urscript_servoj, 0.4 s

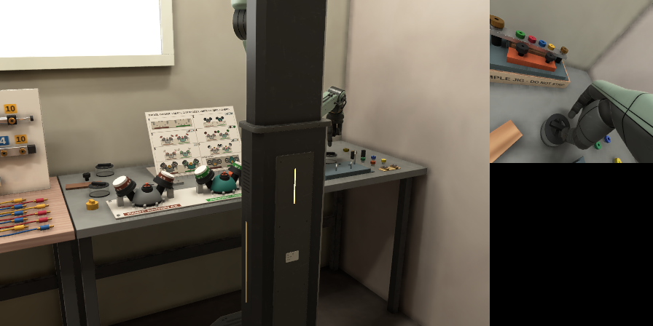R joints 66 28 77 15 -72 -26, 417 -578 92, -1 1 -100, 76 -65 -1, 12, tips 19 34 149, 20 78 150, 8 52 89, -14 49 80. Torso joints 705. Base. Camera -1236 687 568, 86 -43 -27, -44 -90 0
servoj([1.1457, 0.4920, 1.3415, 0.2689, -1.2568, -0.4502])
rq_move(228)
set_thumb([0.019, 0.034, 0.149])
set_index([0.020, 0.078, 0.150])
set_middle([0.008, 0.052, 0.089])
set_ring([-0.014, 0.049, 0.080])
set_torso([0.705])
set_base([0.000, 0.000, 0.0000])

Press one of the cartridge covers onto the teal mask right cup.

servoj([1.1486, 0.4915, 1.2888, 0.2930, -1.2038, -0.4854])
set_index([0.020, 0.079, 0.150])
set_base([0.000, 0.000, -0.0007])
